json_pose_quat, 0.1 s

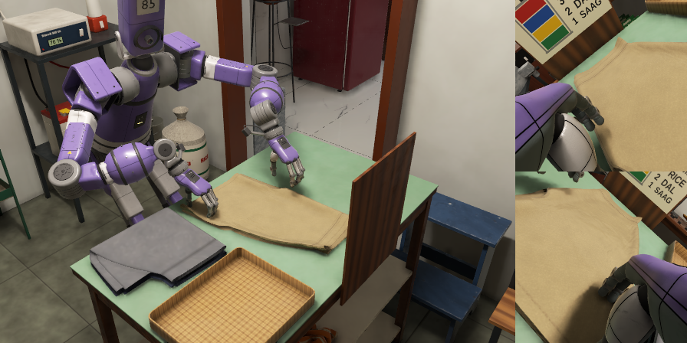R 493 -132 821, 0 -1 -100, 96 26 0, 70, tips 15 4 124, 21 89 125, 4 89 126, -13 90 122. L 633 111 867, 0 0 -100, -100 8 0, 70, tips 15 -4 124, 21 -89 126, 4 -89 125, -13 -90 122. Base. Camera 1470 -960 1766, -56 63 -54, 76 65 -2
{"right": {"position": [0.493, -0.132, 0.821], "rotation": [0.002, 0.607, 0.795, -0.002], "gripper": 0.070, "thumb": [0.015, 0.004, 0.124], "index": [0.021, 0.089, 0.125], "middle": [0.004, 0.089, 0.126], "ring": [-0.013, 0.090, 0.122]}, "left": {"position": [0.633, 0.111, 0.867], "rotation": [0.001, 0.678, -0.735, -0.002], "gripper": 0.070, "thumb": [0.015, -0.004, 0.124], "index": [0.021, -0.089, 0.126], "middle": [0.004, -0.089, 0.125], "ring": [-0.013, -0.090, 0.122]}, "base": [0.000, 0.000, 0.000]}

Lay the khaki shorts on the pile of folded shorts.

{"right": {"position": [0.492, -0.146, 0.821], "rotation": [0.001, 0.607, 0.795, -0.002], "thumb": [0.015, 0.005, 0.124], "ring": [-0.013, 0.089, 0.122]}, "left": {"position": [0.632, 0.111, 0.867], "index": [0.021, -0.089, 0.125], "ring": [-0.012, -0.089, 0.122]}}
